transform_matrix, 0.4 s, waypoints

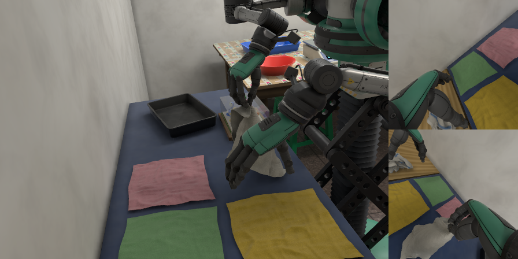R 390 139 256, 0 1 -100, 93 36 0, 0, tips 16 42 123, 22 56 126, 4 53 125, -13 49 122, -27 51 109. L 439 433 224, 1 -1 -100, -100 4 -1, 96, tips 15 12 123, 21 -104 125, 4 -107 125, -13 -107 122, -28 -103 103. Base. Camera 588 973 608, -5 -90 -44, -99 11 -11
right matrix: -0.357 0.934 0.000 0.390 0.934 0.357 0.011 0.139 0.010 0.003 -1.000 0.256; gripper: 0.000; thumb: 0.016 0.042 0.123; index: 0.022 0.056 0.126; middle: 0.004 0.053 0.125; ring: -0.013 0.049 0.122; little: -0.027 0.051 0.109
left matrix: -0.039 -0.999 0.006 0.439 -0.999 0.039 -0.014 0.433 0.014 -0.007 -1.000 0.224; gripper: 0.096; thumb: 0.015 0.012 0.123; index: 0.021 -0.104 0.125; middle: 0.004 -0.107 0.125; ring: -0.013 -0.107 0.122; little: -0.028 -0.103 0.103
base: 0.000 0.000 0.000

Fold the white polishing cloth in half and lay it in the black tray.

right matrix: -0.275 0.961 0.000 0.406 0.961 0.275 0.008 0.150 0.008 0.002 -1.000 0.323; thumb: 0.016 0.048 0.121; index: 0.021 0.050 0.124; middle: 0.004 0.051 0.124
left matrix: -0.040 -0.999 0.006 0.439 -0.999 0.039 -0.014 0.433 0.014 -0.006 -1.000 0.224; thumb: 0.015 0.011 0.123; index: 0.021 -0.106 0.124; ring: -0.013 -0.107 0.121
